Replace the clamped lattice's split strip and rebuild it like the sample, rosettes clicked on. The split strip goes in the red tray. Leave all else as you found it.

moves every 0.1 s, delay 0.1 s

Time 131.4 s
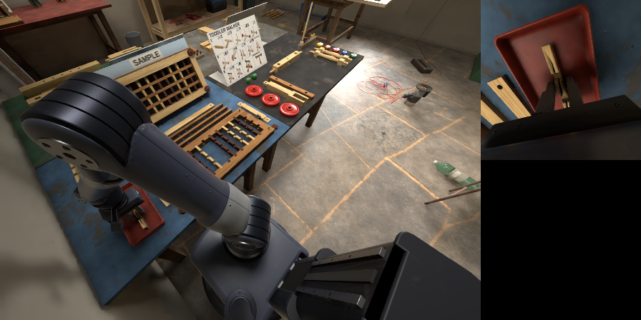C556 R404665300500600500425500433023e456541290 E454556

R494476504501500501500
R481479511503500503500
R468485518505500504500
R459492524507500505500
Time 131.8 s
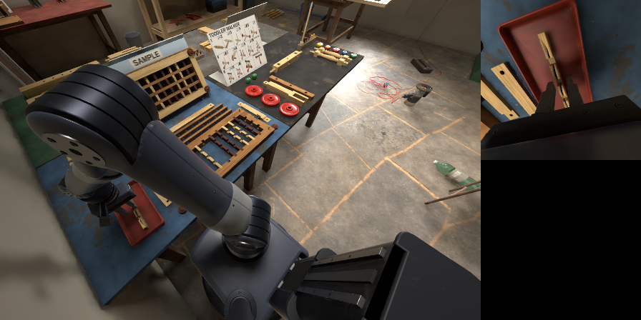C556 R398656304496600504425500433023e460538290 E454556

R456497526507500506500
R454499526507500507500
R454499526507500507500
R453499527507501507500
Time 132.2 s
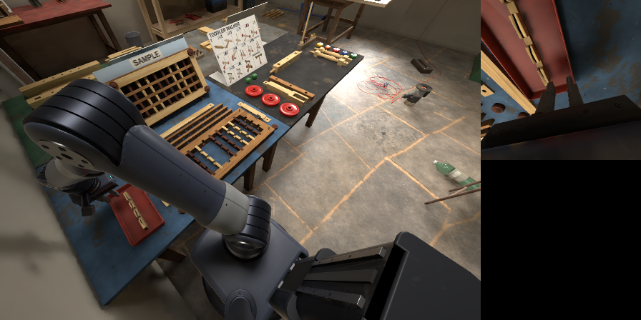C556 R378655315488598514425500433023e452544292 E454556

R454499526507501507500
R453499527507500507500
R454498526507500507500
R453498526508500507500
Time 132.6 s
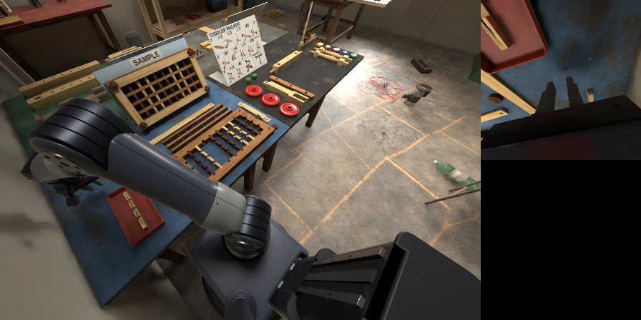C556 R358655327480595524425500434023e441553296 E454556

R453498526508500507500
R454499526507500507500
R455498526507500507500
R457499525507500507500
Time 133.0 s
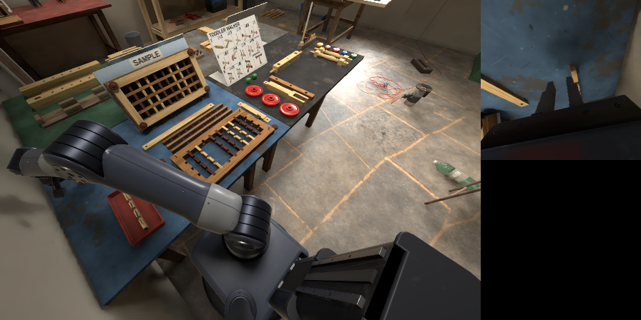C556 R337654338471590534424500435023e431567299 E454556

R464500521506500506500
R473501516505500505500
R484501509
R493500503501500502500
